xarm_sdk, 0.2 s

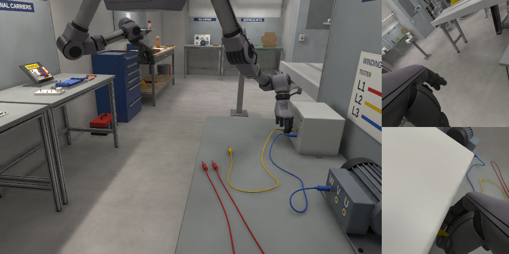R 433 -449 917, 21 0 -98, -87 -45 -19, 9, tips 15 35 124, 21 59 125, 5 59 125, -12 43 56, -28 40 51. L 347 331 1164, 0 0 -100, -100 0 0, 96, tips 15 12 123, 26 -105 124, 5 -106 125, -16 -106 122, -40 -102 103. Base. Camera -815 -721 1371, 79 51 -35, 54 -84 1
right.set_servo_cartesian([432.6, -449.1, 917.5, -169.0, -5.6, -64.0])
right.set_gripper_position(81)
right.move_thumb(15.3, 34.6, 123.6)
right.move_index(21.5, 58.9, 125.5)
right.move_middle(5.0, 58.6, 124.6)
right.move_ring(-11.7, 42.6, 55.8)
right.move_little(-27.8, 40.4, 50.6)
left.set_servo_cartesian([346.5, 330.7, 1163.8, 180.0, 0.0, -90.0])
left.set_gripper_position(850)
left.move_thumb(15.0, 12.0, 123.1)
left.move_index(25.9, -105.4, 124.4)
left.move_middle(5.0, -106.2, 125.3)
left.move_ring(-16.1, -106.3, 121.7)
left.move_little(-39.7, -102.0, 103.2)
base.move(0.0, 0.0, 0.0)

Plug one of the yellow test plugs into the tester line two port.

right.set_servo_cartesian([438.2, -459.0, 921.1, -168.9, -6.0, -64.0])
right.set_gripper_position(0)
right.move_thumb(21.6, 70.0, 105.5)
right.move_index(19.5, 37.8, 116.3)
right.move_middle(5.0, 40.4, 114.7)
right.move_ring(-11.6, 42.6, 55.8)
right.move_little(-27.4, 39.7, 51.2)
left.set_servo_cartesian([347.1, 329.9, 1163.8, 180.0, 0.0, -90.0])
